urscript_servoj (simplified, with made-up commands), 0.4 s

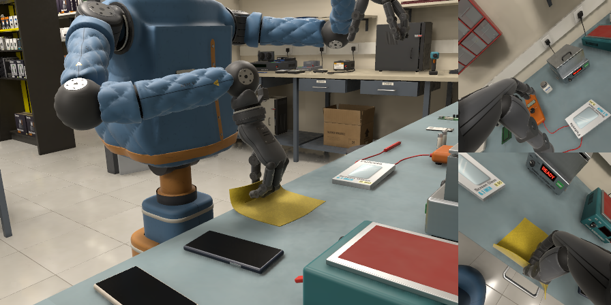R joints 59 41 -65 107 52 -90 58, 473 -184 38, -37 0 -93, 93 0 -37, 3, tips 25 34 125, 24 51 121, 6 56 125, -13 56 121. L joints 84 34 -47 106 55 -109 51, 546 189 328, 0 0 -100, -100 0 0, 96, tips 17 13 122, 29 -106 123, 6 -107 125, -18 -107 121. Torso joints 387. Camera 987 -849 330, -64 72 -25, 75 66 -4
right: servoj([1.0321, 0.7115, -1.1362, 1.8728, 0.9088, -1.5654, 1.0150])
right: rq_move(247)
right: set_thumb([0.025, 0.034, 0.125])
right: set_index([0.024, 0.051, 0.121])
right: set_middle([0.006, 0.056, 0.125])
right: set_ring([-0.013, 0.056, 0.121])
left: servoj([1.4584, 0.5940, -0.8161, 1.8464, 0.9556, -1.8981, 0.8854])
left: rq_move(0)
left: set_thumb([0.017, 0.013, 0.122])
left: set_index([0.029, -0.106, 0.123])
left: set_middle([0.006, -0.107, 0.125])
left: set_ring([-0.018, -0.107, 0.121])
set_torso([0.387])

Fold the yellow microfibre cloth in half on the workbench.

right: servoj([1.1620, 0.4928, -1.1240, 1.3425, 1.2106, -1.7661, 0.7524])
right: rq_move(255)
right: set_thumb([0.025, 0.038, 0.124])
right: set_index([0.023, 0.048, 0.120])
right: set_middle([0.006, 0.057, 0.124])
left: servoj([1.4583, 0.5944, -0.8155, 1.8470, 0.9565, -1.8985, 0.8857])
